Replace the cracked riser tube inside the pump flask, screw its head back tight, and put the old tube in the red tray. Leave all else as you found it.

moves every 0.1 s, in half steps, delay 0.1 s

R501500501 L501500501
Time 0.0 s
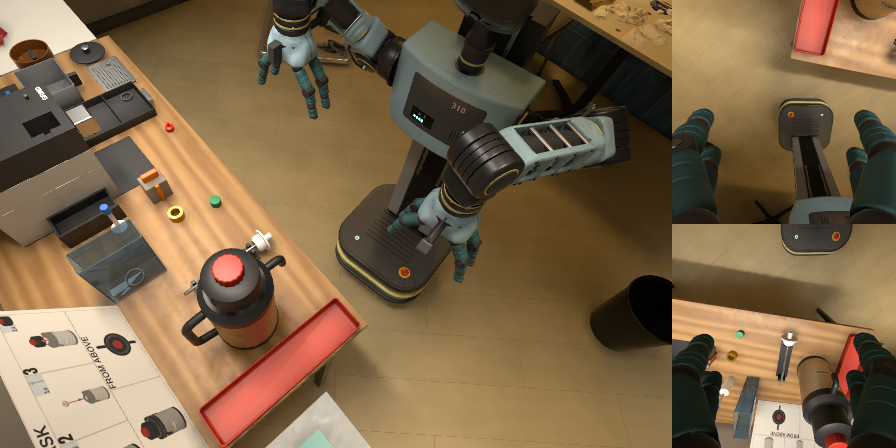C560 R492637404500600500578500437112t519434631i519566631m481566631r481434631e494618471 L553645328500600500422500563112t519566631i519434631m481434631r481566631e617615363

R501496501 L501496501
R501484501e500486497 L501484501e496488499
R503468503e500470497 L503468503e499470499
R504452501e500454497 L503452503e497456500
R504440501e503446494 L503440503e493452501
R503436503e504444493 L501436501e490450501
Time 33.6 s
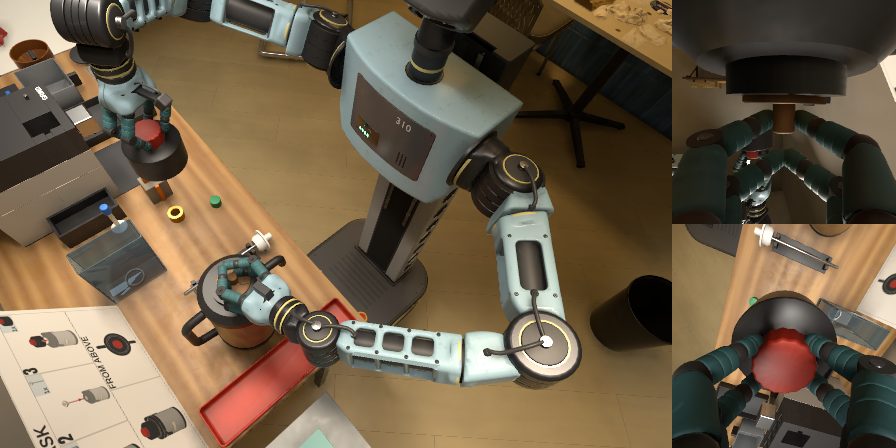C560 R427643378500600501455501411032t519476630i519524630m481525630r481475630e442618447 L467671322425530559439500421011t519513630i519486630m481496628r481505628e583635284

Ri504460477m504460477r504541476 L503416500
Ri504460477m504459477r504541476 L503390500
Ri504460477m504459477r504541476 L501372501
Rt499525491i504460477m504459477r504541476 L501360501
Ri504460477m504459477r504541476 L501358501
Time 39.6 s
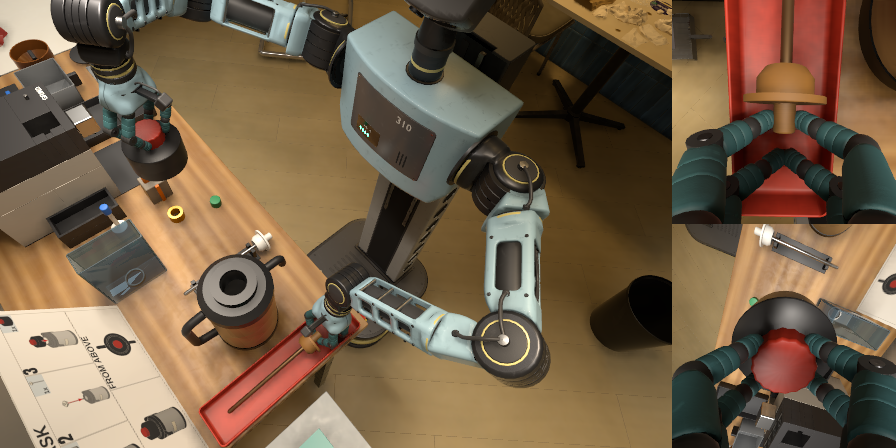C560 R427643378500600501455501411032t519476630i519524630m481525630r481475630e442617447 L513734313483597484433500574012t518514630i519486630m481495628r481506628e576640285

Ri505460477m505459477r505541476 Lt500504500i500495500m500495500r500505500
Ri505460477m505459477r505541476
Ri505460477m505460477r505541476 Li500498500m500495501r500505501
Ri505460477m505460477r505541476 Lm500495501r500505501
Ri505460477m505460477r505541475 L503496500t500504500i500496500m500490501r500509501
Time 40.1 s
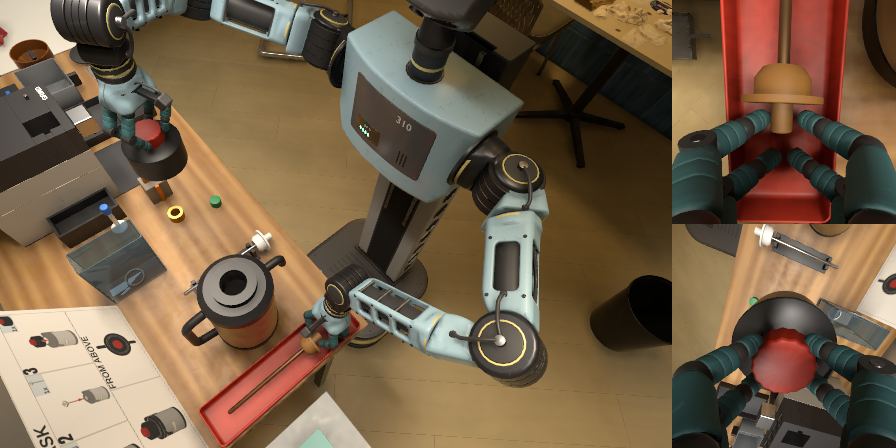C560 R427643378500600501455501411032t519476630i519524630m481525630r481475630e442617447 L513734313483597484433500574021t518519631i519481630m481490628r481511629e575640285

Ri505460477m505459477r505541475 L503486503t500505500i500495500m500489501r500510501
Ri505460477m505459477r505541476 L506474505t500505500i500495500m500491501r500509501
Ri505460477m505459477r505541476 L509456514m500494501r500506501
Ri505460477m505460477r505541476 L514442523m500496501
Ri505460477m505460476r505541475 L514438545499500501500r500502501
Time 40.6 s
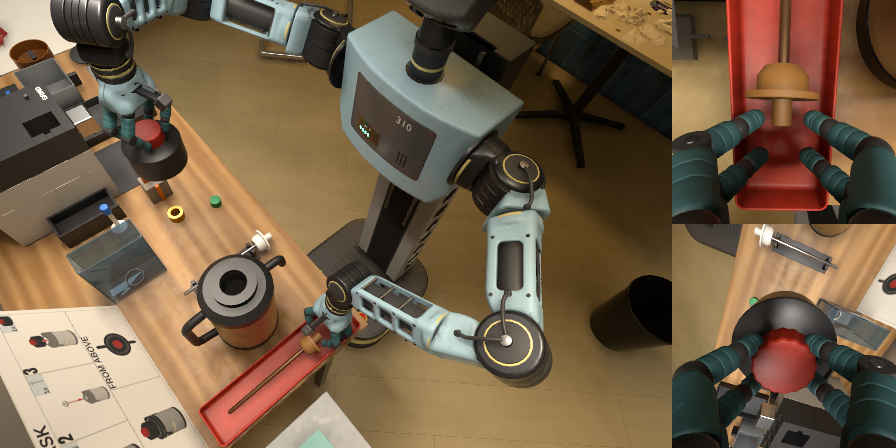C560 R427643378500600501455501411032t519476630i519524630m481525630r481475630e442617447 L513729314483597484433500574032t518524631i519476631m481477630r481523630e578637284

Ri505460477m505459477r505541475 L513444570i500499501
Ri505460477m505459477r505541475 L509456599497500503500
Ri505460477m505459477r505541476 L504468616
Ri505460477m505459476r505541475 L490478622497500503500e393514533
Ri505460477m505459476r505541475 L472486619497500503500e377514548
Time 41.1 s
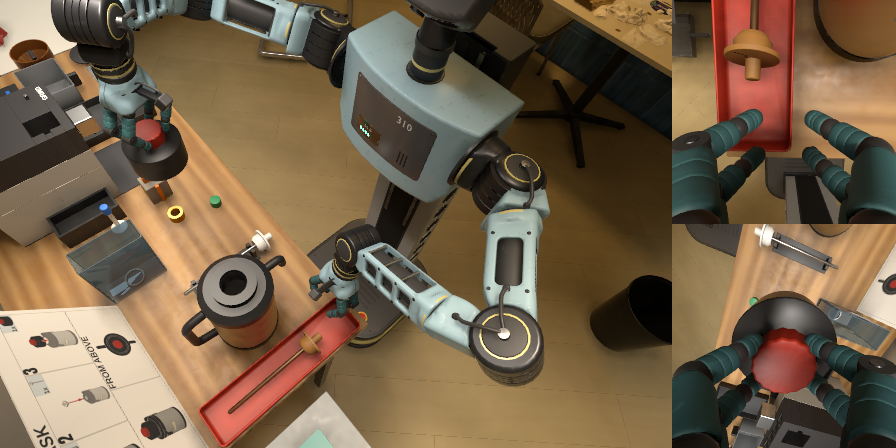C560 R427643378500600501455501411032t519476630i519524630m481525630r481475630e442617447 L515719333481597483433500574034t518525631i519475631m481475631r481525631e565637287

Ri506460477m505460476r505541475 L452492615497500503500
Ri506460477m505460477r505541475 L434496610499500504500
Ri506460477m505459477r505541475 L426498608498502506500
Ri506460477m505459476r505541475 L423500605498502506500
Ri506460477m506459476r505541475 L422504599
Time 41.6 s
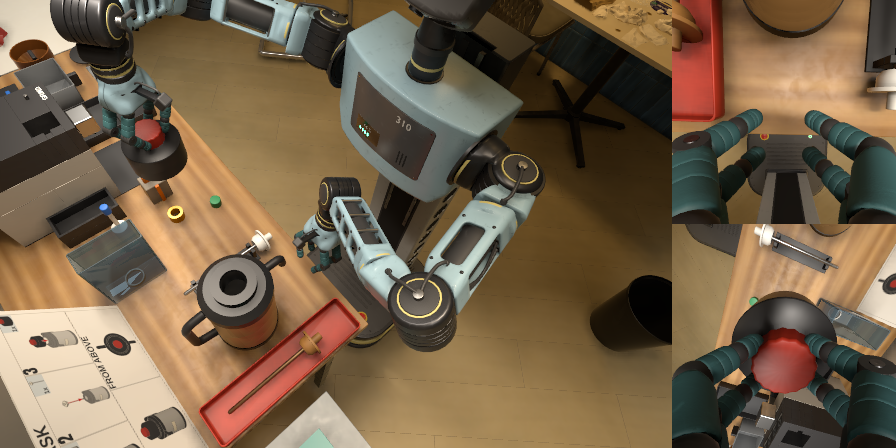C560 R427643378500600501455501411032t519476630i519524630m481525630r481475630e442617447 L502717358479596480433501574034t518525631i519475631m481475631r481525631e539642304

Ri506460477m506459476r505541475 L425510594499500504500
Ri506460477m506459476r505541475 L430516585
Ri506460477m506459476r505541475 L438520573
Ri506460477m506459476r505541475 L452520557
Ri506460477m506459476r505541475 L467514537
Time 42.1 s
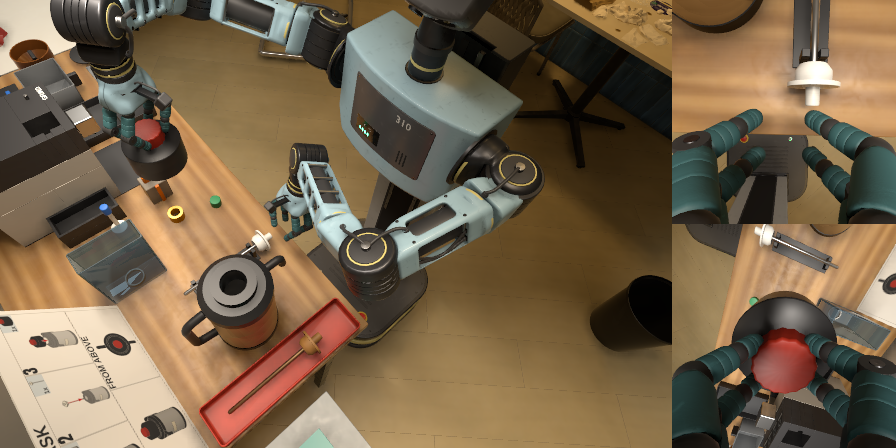C560 R427643379500600501455501411032t519476630i519524630m481525630r481475630e442617447 L486720377478595479433501574034t518525631i519475631m481475631r481525631e526647323

Ri506460477m506459476r505541475 L483508519
Ri506460477m506459476r506541475
Ri506460477m506459476r506541475
Ri506460477m506459476r506541475
Ri506460477m506459476r506541475
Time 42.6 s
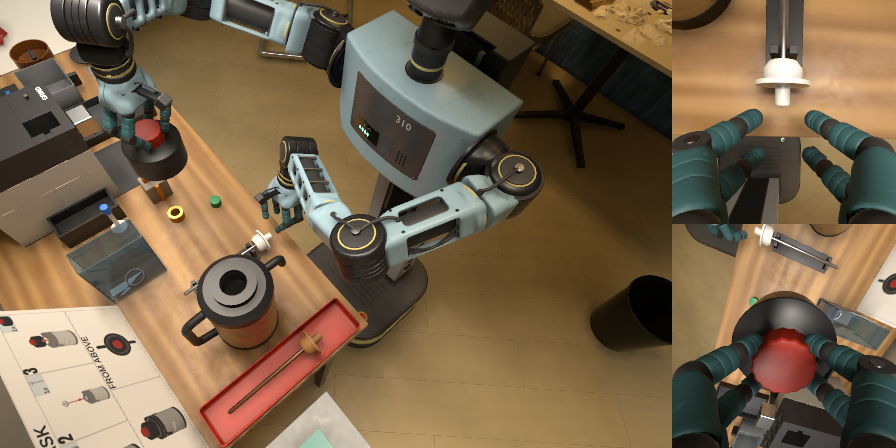C560 R427643378500600501455501411032t519476630i519524630m481525630r481475630e442617447 L482722381477595479433500574034t518525631i519475631m481475631r481525631e525648326

Ri506460477m506459476r506541475
Ri506460477m506459476r506541475
Ri506460477m506459476r506541475 L501504499t500498500i500506499m500504500r500495499
Ri506460477m506459476r506541475 L500514494t500489497i500520494m500518495r500481494
Ri506460477m506459476r506541475 L497528492500502500500t500496499i500508498m500506499r500493498
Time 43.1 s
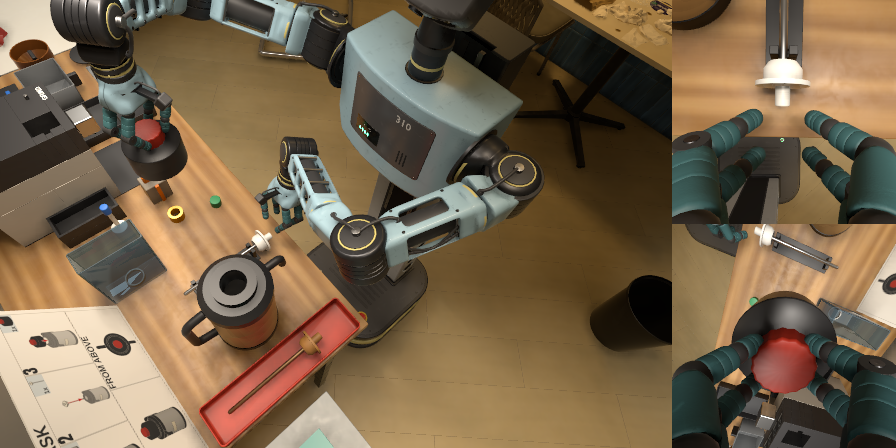C560 R427643379500600501455501411032t519476630i519524630m481525630r481475630e442617447 L482722381477595479433500574030t518523631i519478631m481477631r481522631e525649325

Ri506460477m506459476r506541475 L495540488t500486496i500520492m500520493r500480493
Ri506460477m506459476r506541475 L494548486t500503502i500492503m500493503r500508503
Ri506460477m506459476r506541475 L492550488
Ri506460477m506459476r506541475 L494542489m500488504
Ri506460477m506459476r506541475 L495530493
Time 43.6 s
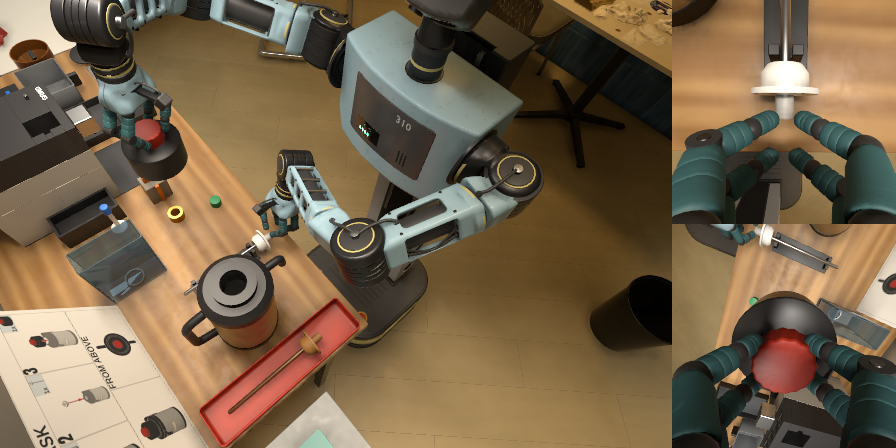C560 R427643378500600501455501411032t519476630i519524630m481525630r481475630e442617447 L480731378477595479434501575017t518518630i519485630m481485630r481515629e526652326

Ri506460477m506459476r506541475 L498518496t500496500i500505500m500505500r500496500
Ri506460477m506459476r506541475 Li500505500m500505500r500496500
Ri506460477m506459476r506541475 Lt500495500i500506500m500505500r500495500
Ri506460477m506459477r506541475 Lt500496500i500505500m500505500r500496500
Ri506460477m506459477r506541475 Lt501500500i500501500m500505500r500496500
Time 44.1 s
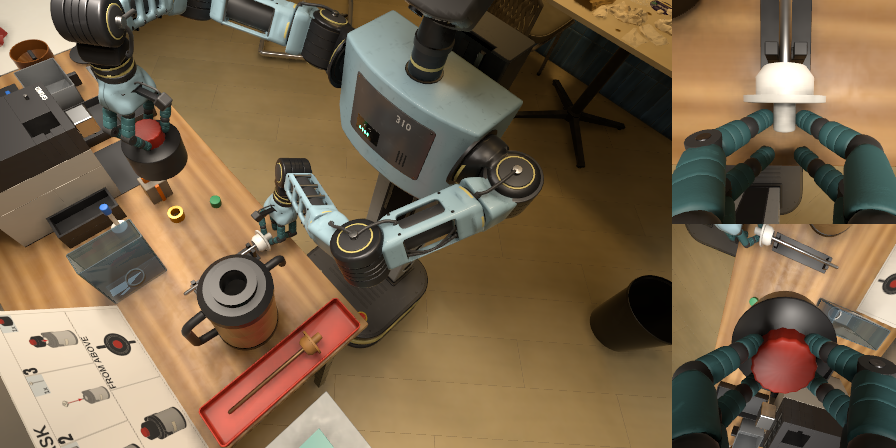C560 R427643379500600501455501411032t519476630i519524630m481525630r481475630e442617447 L479735378477595479434500575016t518516631i519484632m481485631r481516631e526654327

Ri506460477m506459476r506541475 Lm500505500r500496500
Ri506460477m506459476r506541475 Lt500501500i500500499r500496500
Ri506460477m506459476r506541475 Lt500493498i500511496m500508497r500493497
Ri506460477m506459477r506541475 Lt500482492i500527487m500522487r500478488
Ri506460477m506459477r506541475 Lt500474486i500538475m500533476r500468477
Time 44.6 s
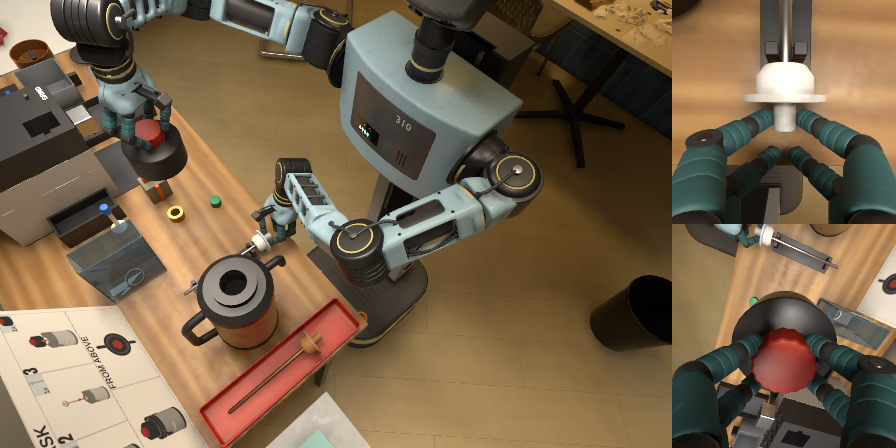C560 R427643379500600501455501411032t519476630i519524630m481525630r481475630e442617447 L479735378477595479434500575015t519516631i519485631m481491631r481510630e526654327

Ri506460477m506459476r506541475 L503496500t500472484i500540471m500532474r500468476
Ri506460477m506459476r506541475 L503488500i500540471m500531476r500469477
Ri506460477m506459477r506541475 L503472500t500474485
Ri506460477m506459477r506541475 L503452500
Ri506460477m506459477r506541475 L503424500
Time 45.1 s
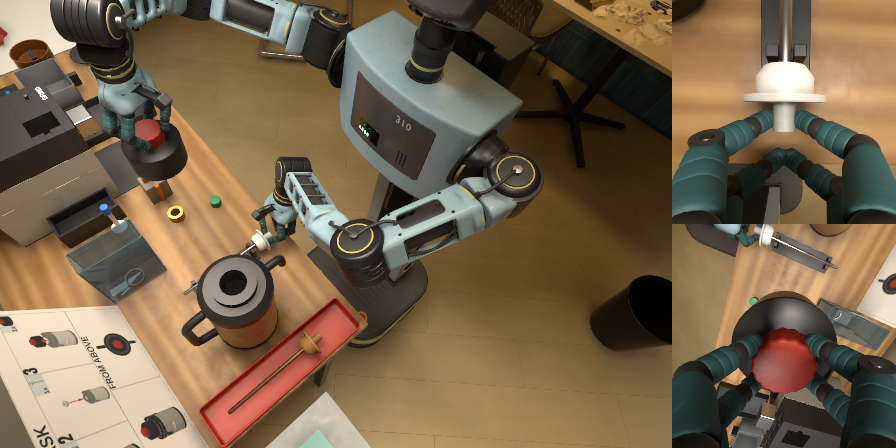C560 R427643379500600501455501411032t519476630i519524630m481525630r481475630e442617447 L479733378477595479434500575011t519513630i519487631m481496628r481506628e526652326

Ri506460477m506459476r506541475 L503400500
Ri506460477m506459476r506541475 L501378499
Ri506460477m506459477r506541475 L501366499501500501500
Ri506460477m506459477r506541475 L501358496504498501500
Ri506460477m506459477r506541475 L502356491506494500500
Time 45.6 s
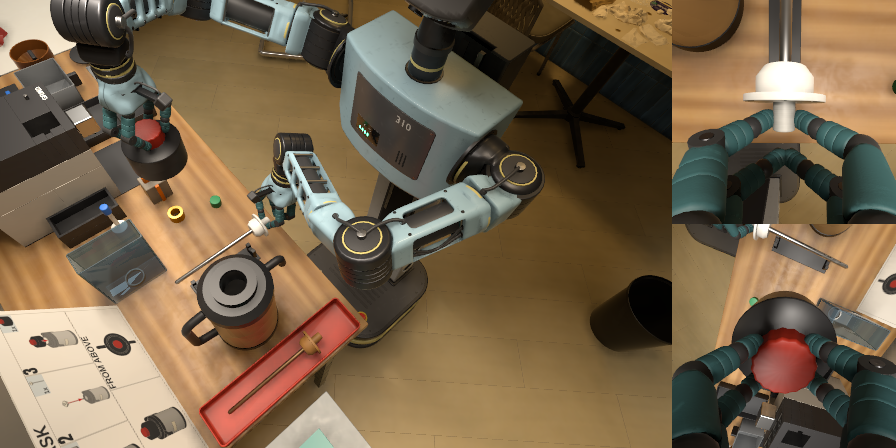C560 R427643379500600501455501411032t519476630i519524630m481525630r481475630e442617447 L479708377476595481434499575011t519513630i519487631m481496628r481506628e526640320

Ri506460477m506459476r506541475 L499356489508492500500
Ri506460477m506459476r506541475 L501356487511490499500
Ri506460477m506459477r506541475 L499356486513488501500
Ri506460477m506459477r506541475 L499354486514488499500
Ri506460477m506459477r506541475 L499354486514488499500
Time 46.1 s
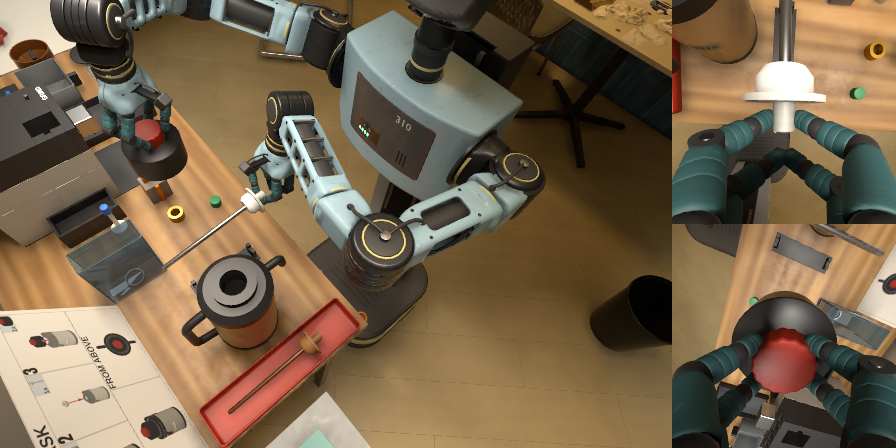C560 R427643378500600501455501411032t519476630i519524630m481525630r481475630e442617447 L479677375477596487429492570011t519513630i519486631m481496628r481506628e529627315

Ri506460477m506459476r506541475 L499354486514488499500e520424496
Ri506460477m506459476r506541475 L499358480518486500500
Ri506460477m506459477r506541475 L497360470523482501500e533428487
Ri506460477m506459477r506541475 L495366458533474502500e540444476
Ri506460477m506459477r506541475 L490370443543466500500e542462468
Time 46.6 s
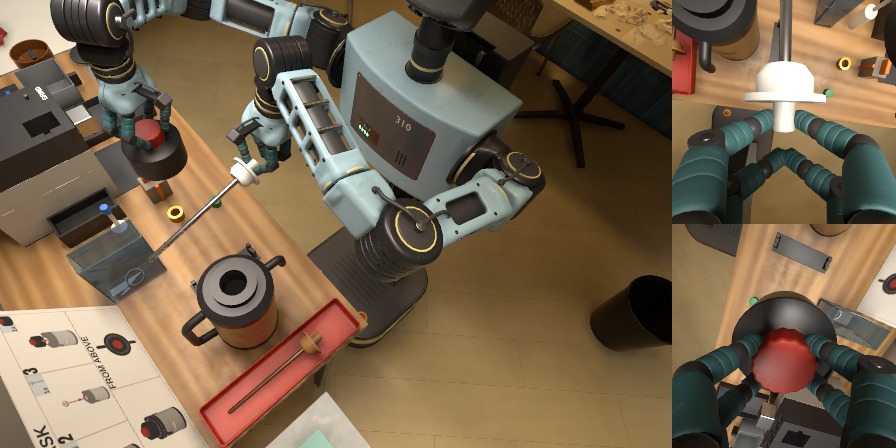C560 R427643379500600501455501411032t519476630i519524630m481525630r481475630e442617447 L478645371478597499422483560011t519513630i519486631m481496628r481506628e536613313

Ri506460477m506459477r506541475 L488376433550460501500
Ri506460477m506459477r506541475 L484380427555458501500
Ri506460477m506459477r506541475 L484384424557456502500
Ri506460477m506459477r506541475 L484388424557456502500t500475486i500541470
Ri506460477m506459477r506541475 L487402427557454502500
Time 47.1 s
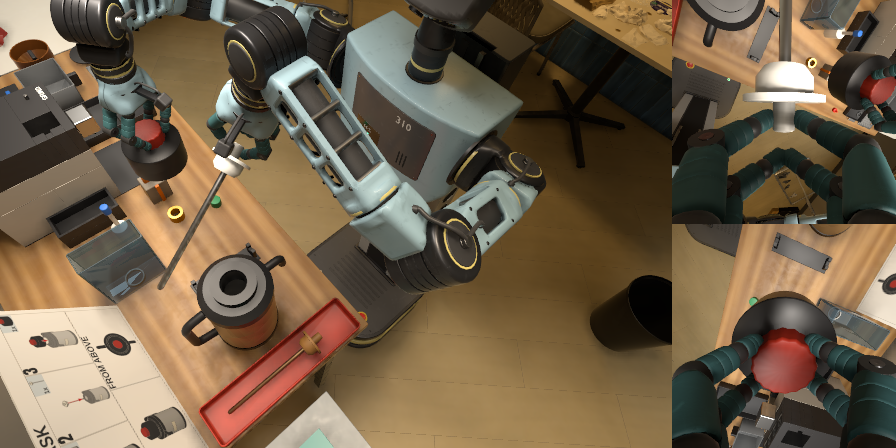C560 R427643378500600501455501411032t519476630i519524630m481525630r481475630e442617447 L474618356473592530409465522011t519513630i519486631m481496628r481506628e544610305

Ri506460477m506459477r506541475 L489426428557454502500
Ri506460477m506459477r506541475 L490456433558454504500
Ri506460477m506459477r506541475 L492484434558456504500
Ri506460477m506459477r506541475 L495500437557456502500
Ri506460477m506459477r506541475 L495508439558456501500
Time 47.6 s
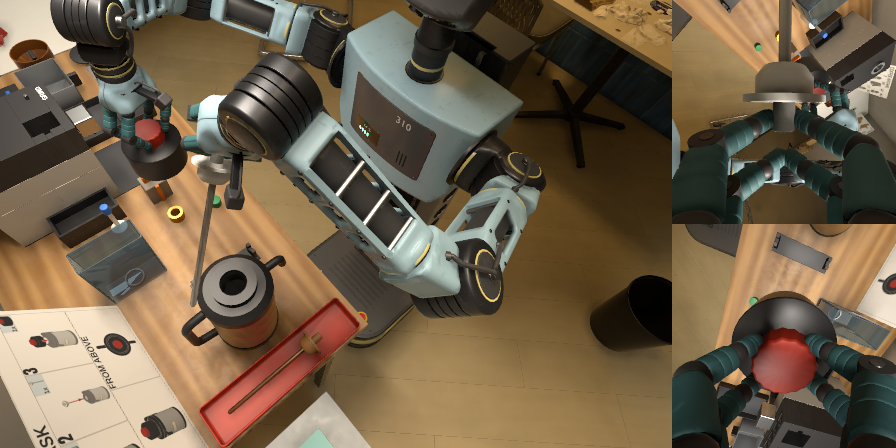C560 R427643378500600501455501411032t519476630i519524630m481525630r481475630e442617447 L470605341456572554410464474011t519513630i519487631m481496628r481506628e552617296

Ri506460477m506459477r506541475 L497510441558456501500
Ri506460477m506459477r506541475 L497512444557456502500
Ri506460477m506459477r506541475 L497512444557458502500
Ri506460477m506459477r506541475 L497510446554458502500
Ri506460477m506459477r506541475 L497508452547464501500
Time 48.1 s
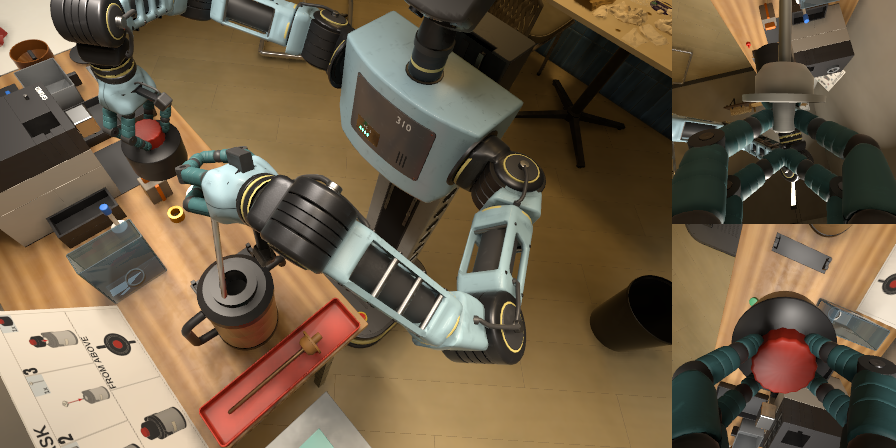C560 R427643378500600501455501411032t519476630i519524630m481525630r481475630e442617447 L468607328435545561427484434011t519513630i519487631m481496628r481506628e565632287

Ri506460477m506459477r506541475 L499506465536474502500
Ri506460477m506459477r506541475 L500504479523484501500
Ri506460477m506459477r506541475
Ri506460477m506459477r506541475
Ri506460477m506459477r506541475
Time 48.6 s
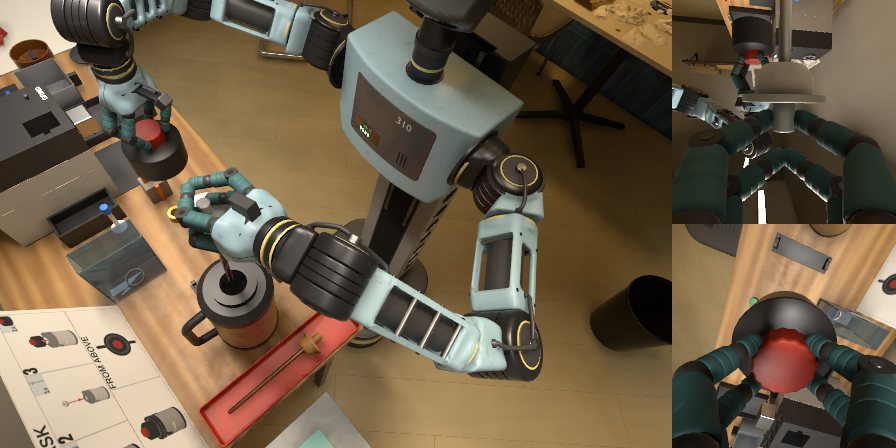C560 R427643378500600501455501411032t519476630i519524630m481525630r481475630e442617447 L467608322425531558439499421011t519513630i519487631m481496628r481506628e570636286

Ri506460477m506459477r506541475
Ri506460477m506459477r506541475
Ri506460477m506459477r506541475 L504502501
Ri506460477m506459477r506541475 L503510503
Ri506460477m506459477r506541475 L503528503501500499500
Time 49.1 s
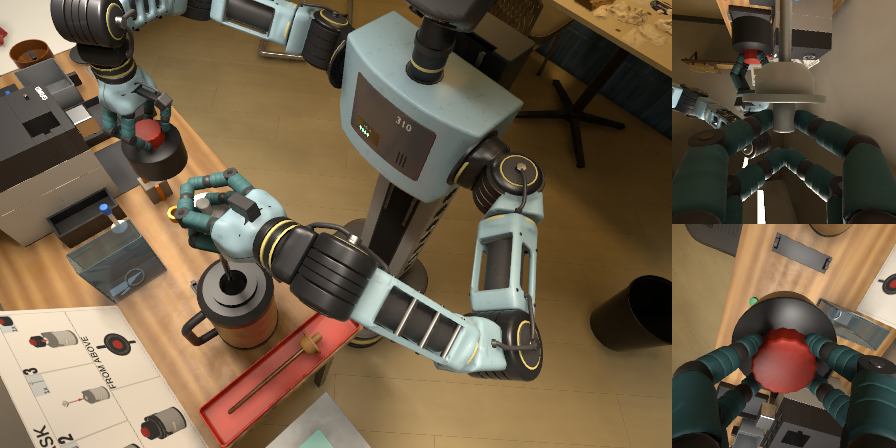C560 R427643378500600501455501411032t519476630i519524630m481525630r481475630e442617447 L467608322425531558438499421011t519513630i519487631m481496628r481506628e570637286

Ri506460477m506459477r506541475 L500550503
Ri506460477m506459476r506541474 L500574503
Ri506460477m506459476r506541474 L503596503
Ri506460477m506459477r506541475 L503610503
Ri506460477m506459476r506541475 L504620501
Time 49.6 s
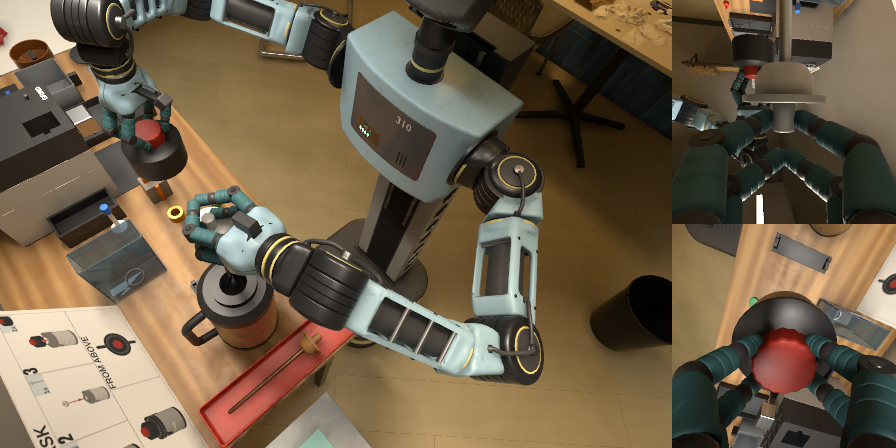C560 R427643378500600501455501411032t519476630i519524630m481525630r481475630e442617447 L467621322425531558439500421011t519513630i519487631m481496628r481506628e574643285

Ri506460477m506459476r506541475 L504624501t500475487i500541469
Ri506460477m506459476r506541475 L504626501
Ri506460477m506459476r506541475 L501622501
Ri506460477m506459476r506541475 L501618501
Ri506460477m506459476r506541475 L503608503
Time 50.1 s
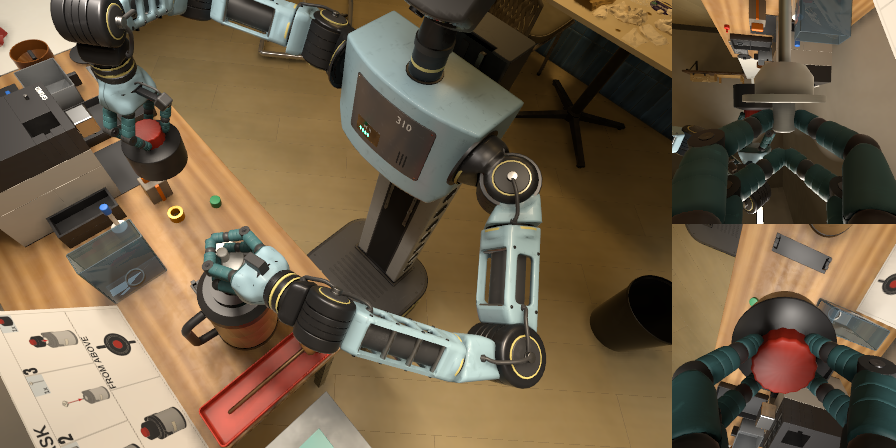C560 R427643378500600501455501411032t519476630i519524630m481525630r481475630e442617447 L467651322425531558439500421011t519513630i519487631m481496628r481506628e582658288

Ri506460477m506459476r506541475 L504594501
Ri506460477m506459476r506541475 L504574501
Ri506460477m506459476r506541475 L501556501
Ri506460477m506459476r506541475 L501538501t500487495i500524488m500517490r500483491
Ri506460477m506459476r506541475 L501524501t500499500i500499500m500501500r500501500
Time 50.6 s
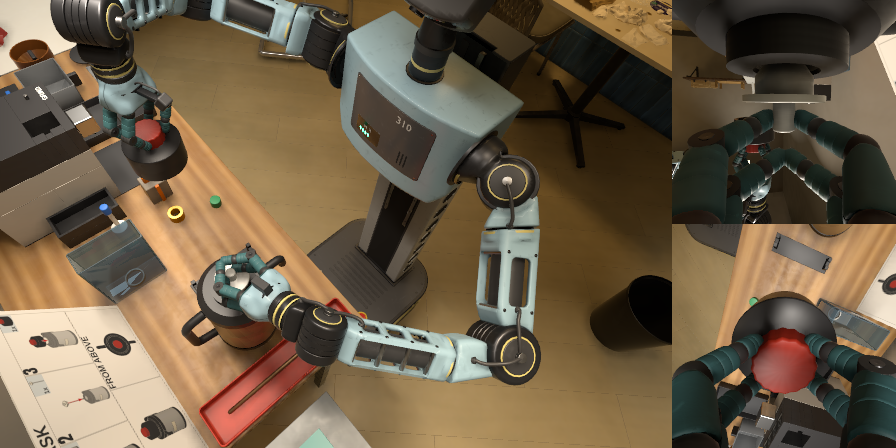C560 R427643378500600501455501411032t519476630i519524630m481525630r481475630e442617447 L467669322425531558438500421011t519513630i519487631m481496628r481506628e584665290

Ri506460477m506459476r506541475 L503512503t500502500i500498500m500498500r500502500
Ri506460477m506459476r506541475 Lt500504500i500496500m500496500r500504500
Ri506460477m506459476r506541475 Lt500506500i500495500m500490501r500507501
Ri506460477m506459476r506541475 Lt500506501m500489502r500509502
Ri506460477m506459476r506541475 Lt500503501m500490502r500509502
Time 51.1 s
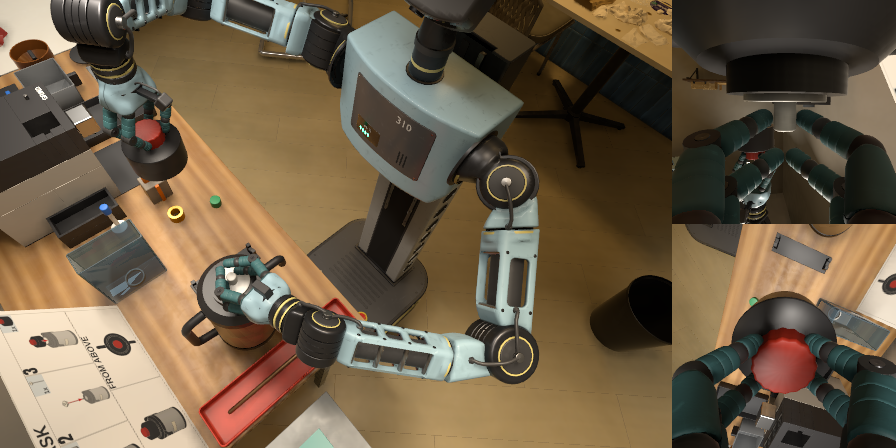C560 R427643378500600501455501411032t519476630i519524630m481525630r481475630e442617447 L467672323425532558439500421022t519519630i519481631m481489629r481512629e584665290

Ri506460477m506459476r506541475 Lt500500501m500493501
Ri506460477m506459476r506541475 L505496497t500503500i500495500m500491501r500508501
Ri506460477m506459476r506541475 L512492492r500507501
Ri506460477m506459476r506541475 L525486484
Ri506460477m506459476r506541475 L538480478497502500500t500502500
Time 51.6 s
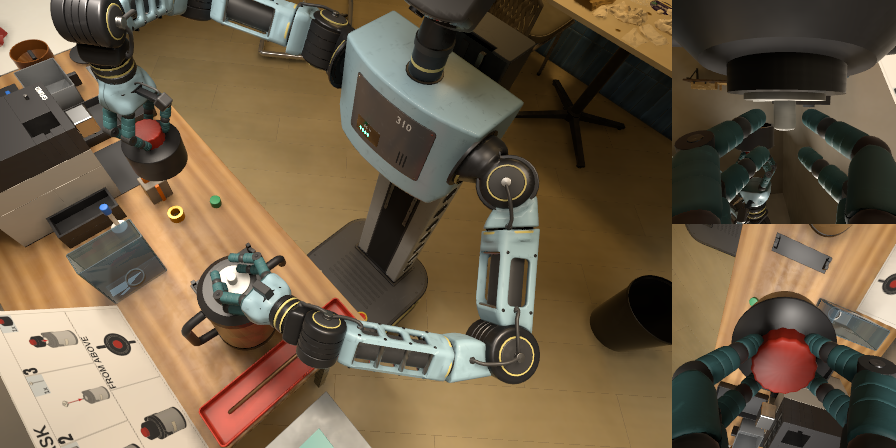C560 R427643378500600501455501411032t519476630i519524630m481525630r481475630e442617447 L468671322425532558439500421032t519524631i519476632m481477631r481523631e586665290

Ri506460477m506459476r506541475 L547480477487506499500
Ri506460477m506459476r506541475 L550482489476512500500
Ri506460477m506459476r506541475 L551488503463520499500
Ri506460477m506459476r506541475 L551494518450528499500
Ri506460477m506459476r506541475 L550498528440532498500
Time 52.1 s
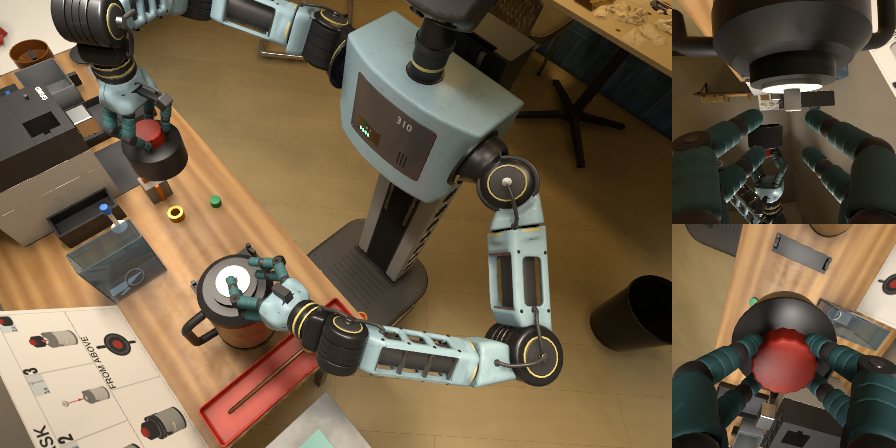C560 R427643378500600501455501411032t519476630i519524630m481525630r481475630e442617447 L478668319430541558433488427034t519525631i519475631m481476631r481525631e592659288

Ri506460477m506459476r506541475 L550500531438534498500
R507498495i506460477m506459476r506541475 L550502534438534498500
R515498484499496501500i506460477m506459476r506541475 L550502534438534498500
R529500464497492500500i506460477m506459476r506541475 L552504535436534497500
R545502441499486499500i506460477m506459476r506541475 L551502532436534497500
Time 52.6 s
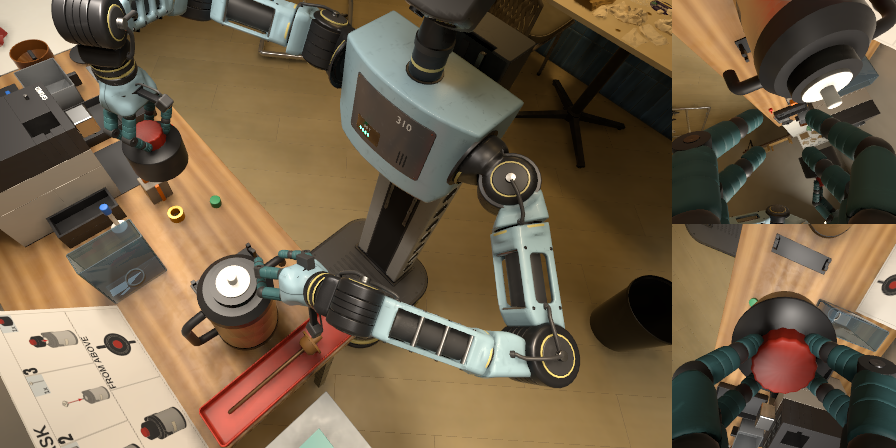C560 R428643377500600501456501410032t519476630i519524630m481525630r481475630e442617446 L488669325443565550419463455034t519525631i519475631m481476631r481525631e593653286

R559504421500482500500i506460477m506459476r506541475 L547504534438534498500
R567504410500480500500i506460477m506459476r506541475 L539506532438534498500
R571504405499478501500i506460477m506459476r506541475 L527512532438534498500
R571504405497478500500i506460477m506459476r506541475e516486413 L512516532438532498500
R571504405497478500500i506460477m506459476r506541475e523486411 L499522531438532498500
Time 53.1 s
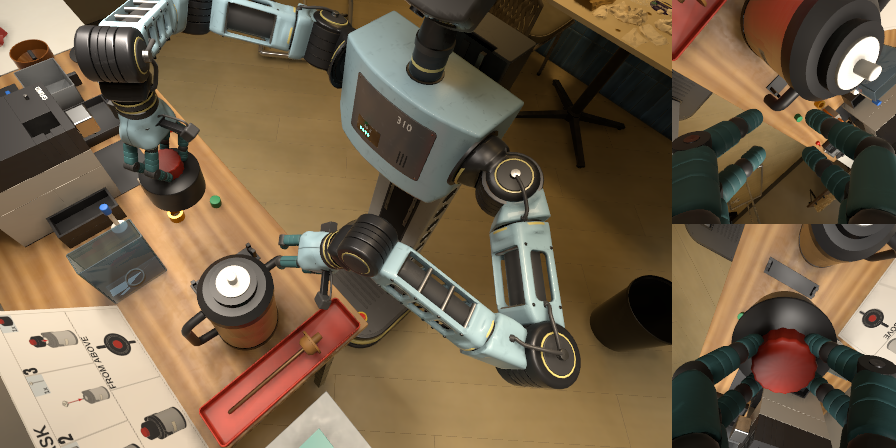C560 R442645358500600501469501405032t519476630i519524630m481525630r481475630e444615428 L498671332455586522412453503034t519525631i519475631m481476631r481525631e585647285

R569504404497478500500i506460477m506459476r506541475e530488409 L492526530438532498500
R569506404497478500500i506460477m506459476r506541475e536492406 L489526530436534500500
R571506402497478500500i506460477m506459476r506541475e543494407 L489526530436534500500
R570506407497480500500i506460477m506459476r506541475 L489526530436532500500
R568504411499480501500i506460477m506459476r506541475 L489528530438532498500
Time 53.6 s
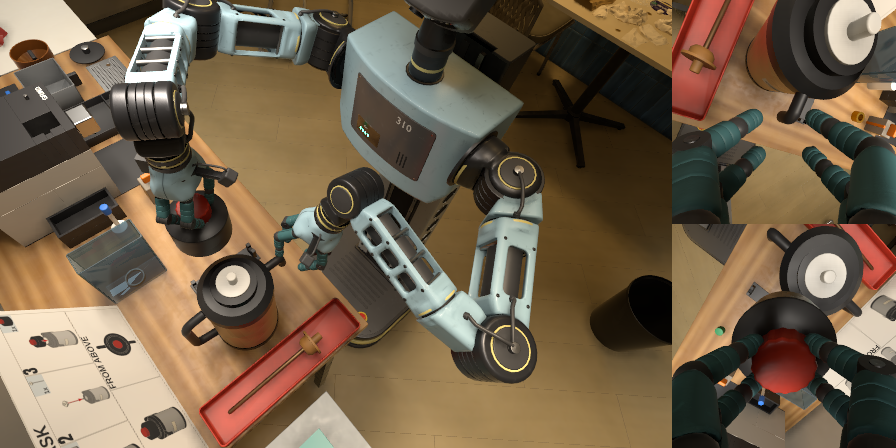C560 R457646336500600500486500401032t519476630i519524630m481525630r481475630e452612408 L495677338458590490417466545034t519525631i519475631m481476631r481525631e565643288

R559504424499482501500i506460477m506459476r506541475 L490528529439532499500
R546502442497486500500i506460477m506459476r506541475 L490528529442532499500e422470540
R529500464497492500500i506460477m506459476r506541475 L493524526449528500500e433458537
R512498484497496500500i506460477m506459476r506541475 L494518522460520500500e448448529
Ri506460477m506459476r506541475 L497510513476512500500e469456520
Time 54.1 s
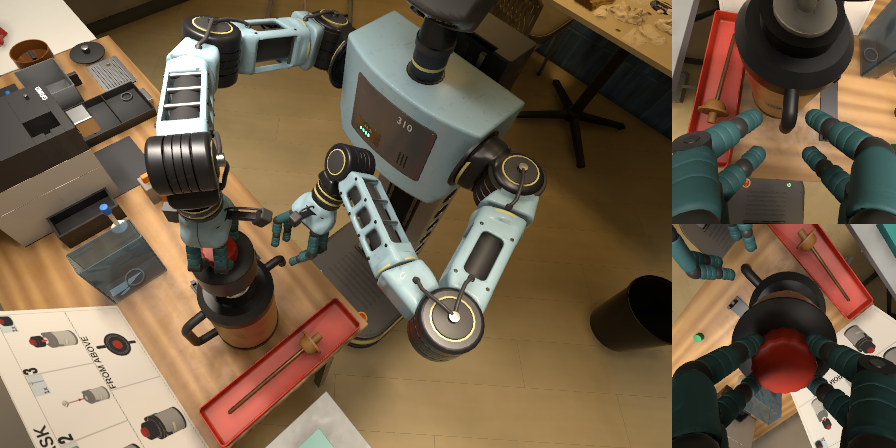C560 R467647322500600500496500400032t519476630i519524630m481525630r481475630e461612396 L493684343453579462431494572034t519525631i519475631m481476631r481525631e548636295

Ri506460477m506459476r506541475 L499504507
Ri506460477m506459476r506541475
Ri506460477m506459476r506541475
R503498503i506460477m506459476r506541475
Ri506460477m506459476r506541475
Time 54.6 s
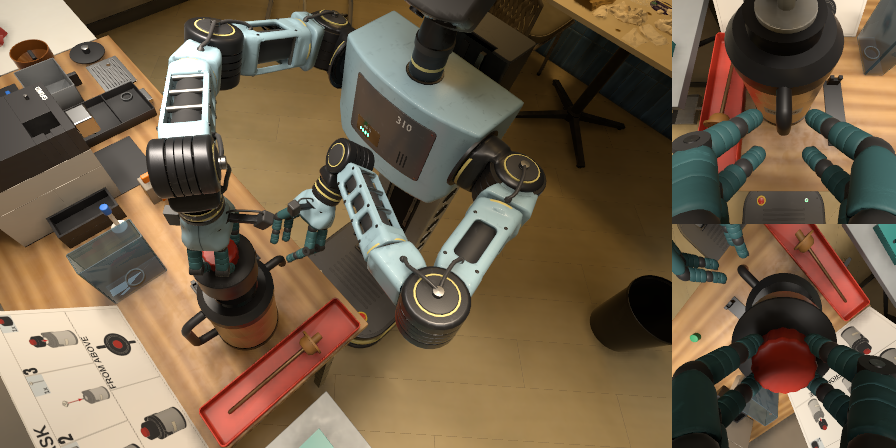C560 R467647322500600500497500400032t519476630i519524630m481525630r481475630e461612396 L492685344451576458434499575034t519525631i519475631m481476631r481525631e546632297

Ri506460477m506459476r506541475
Ri506460477m506459476r506541475 L501498501499500499500
Ri506460477m506459476r506541475 L501500501t500499500i500501500m500501500r500499500
R501506501i506460477m506459476r506541475 L497504500t500492498i500513497m500512497r500488497
R501516501i506460477m506459476r506541475 L493512496t500497500i500504500m500503500r500497500
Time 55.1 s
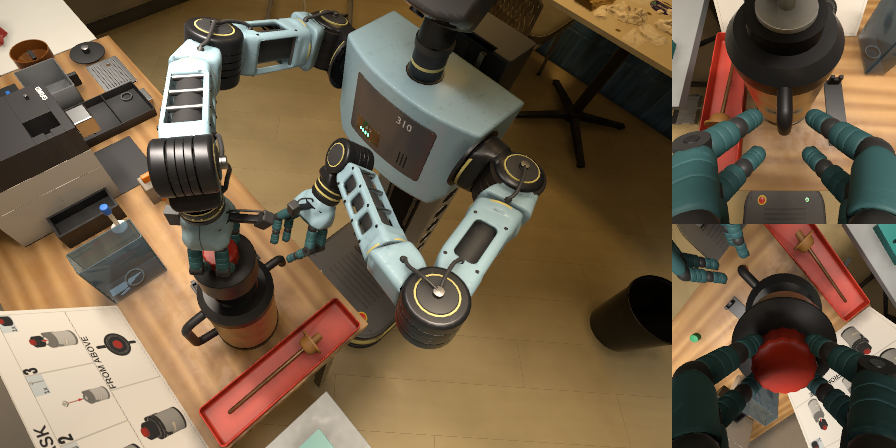C560 R467647322500600500497500400032t519476630i519524630m481525630r481475630e461612396 L492685344452577458434500575033t519524631i519475631m481476631r481524631e546632297

R502532504i506460477m506459476r506541475 L485522490t500490497i500516495m500515495r500484495
R502546504i506460477m506459476r506541475 L482528484t500501501i500497501m500497501r500503501
R503552503i506460477m506459476r506541475 L481532483
R501552501501500501500i506460477m506459476r506541475 L484530485
R501544501i506460477m506459476r506541475 L488524489
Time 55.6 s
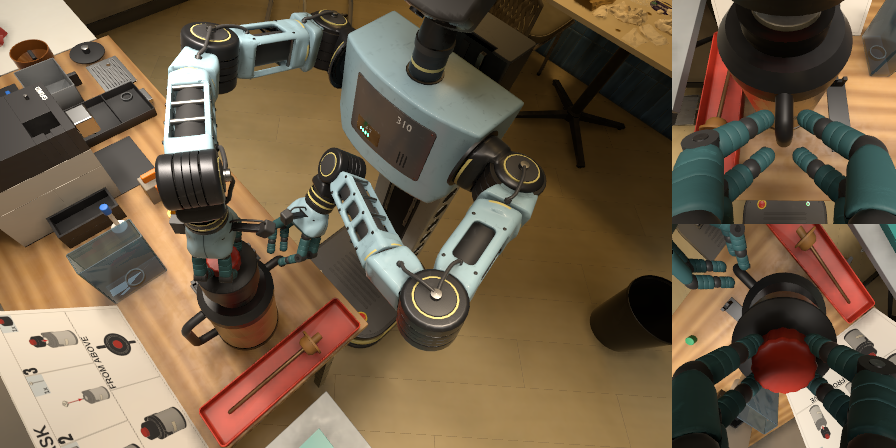C560 R467656322500600500497500400032t519476630i519524630m481525630r481475630e458617397 L489690341452577457434500575023t519520631i519481631m481481630r481519630e547635296

R502534504i506460477m506459476r506541475 L491514492t500495500i500505500m500504500r500496500
R503522503i506460477m506459476r506541475 Li500505500
R503514503i506460477m506459476r506541475 L500502500499498499500t500495500i500505500
Ri506460477m506459476r506541475 Lt500497499i500505499m500504499r500496499
R500502503i506460477m506459476r506541475 Lt500489496i500516493m500515494r500484494
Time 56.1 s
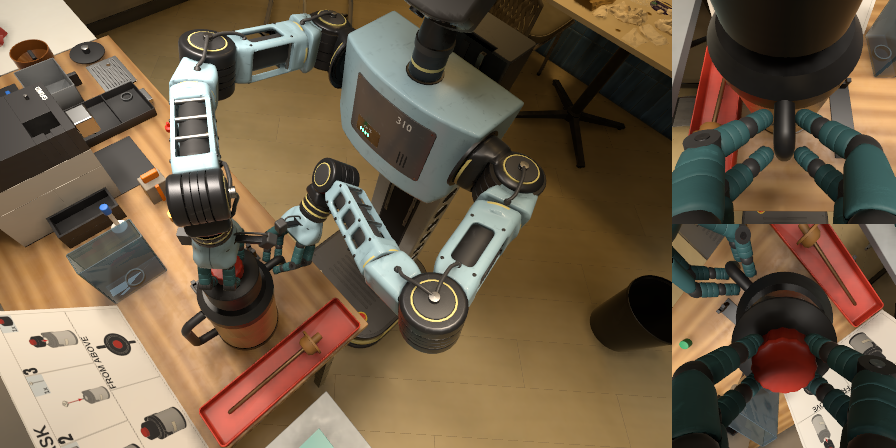C560 R468663322500600500497500400032t519476630i519524630m481525630r481475630e457619397 L487693339452577457433501575016t519516631i519484631m481484631r481517631e547636296

Ri506460477m506459476r506541475 Lt500482491i500527486m500526487r500474487
Ri506460477m506459476r506541475 Lt500481490i500528484m500526486r500473485
Ri506460477m506459476r506541475 Lt499483492i500526486m500523488r500475487
R500500503500502500500i506460477m506459476r506541475 Li500525487r500477488
R500500503500516500500i507460477m506459476r506541475 Li500526486m500524487r500475487
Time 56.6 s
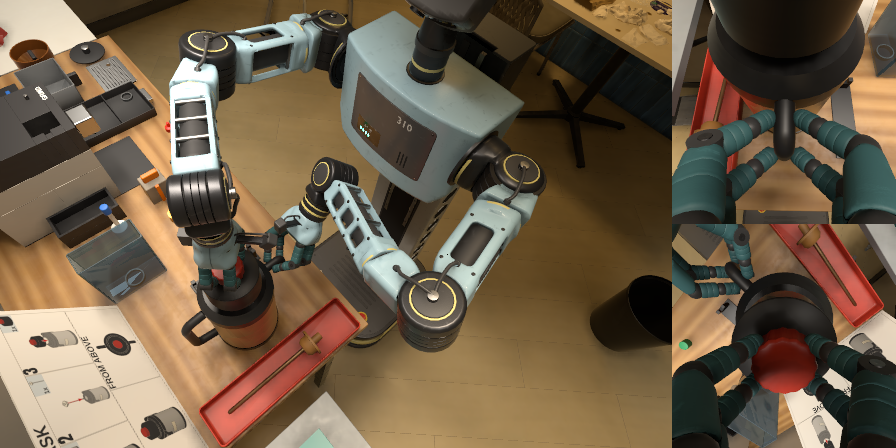C560 R468663322500600500497500400032t519476630i519524630m481525630r481476630e457619397 L487693339453577457433501574012t519514630i519486630m481487629r481513630e547636297

R500500503500536500500i507460477m506459476r506541475 Lt500483492
R500502503499570501500i507460477m506459476r506541475
R500502503499600501500i507460477m506459476r506541475
R500502503500620500500i507460477m506459476r506541475
R500502503500626500500i507460477m506459476r506541475
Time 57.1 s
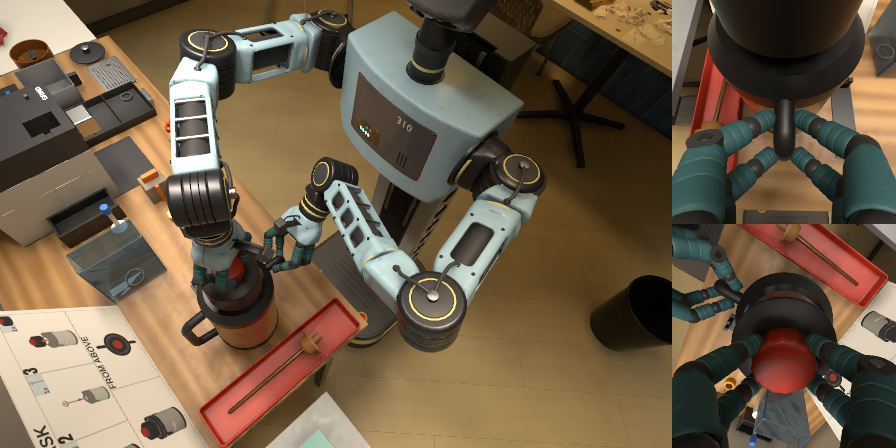C560 R468663322500600500453500411032t519476630i519524630m481525630r481476630e457619397 L487693339453577457433501574012t519514630i519486630m481487629r481513630e547636297

R500502503500628500500i507460477m506459476r506541475
R500500503499628501500i507460477m506459476r506541475e503488500
R500500503499628501500i507460477m506459476r506541475
R500502503500628500500i507460477m506459476r506541475
R501500501500628500500i507460477m506459476r506541475
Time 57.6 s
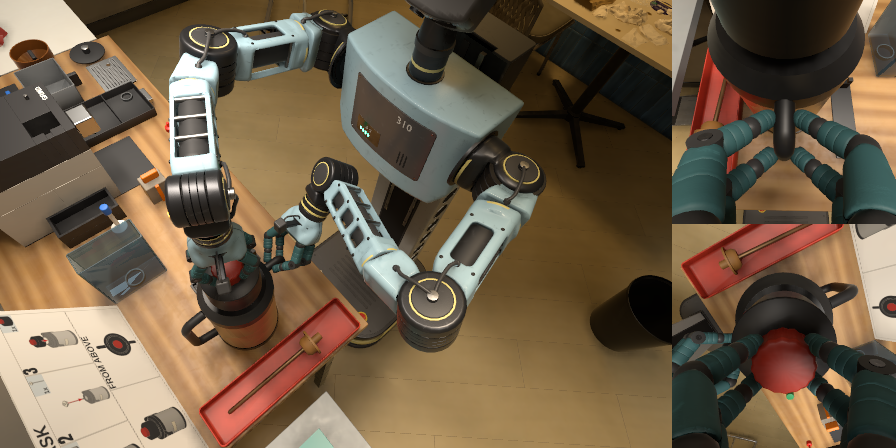C560 R468663322500600500401500489032t519476630i519524630m481525630r481475630e458617397 L487693339453577457433501574012t519514630i519486630m481487629r481513630e547636297

R501500501500628500500i507460477m506459476r506541475
R501500501501628501500i507460477m506459476r506541475
R501500501501628501500i507460477m506459476r506541475
R501500501501628501500i507460477m506459476r506541475
R501500501499626501500i507460477m506459476r506541475e506486500
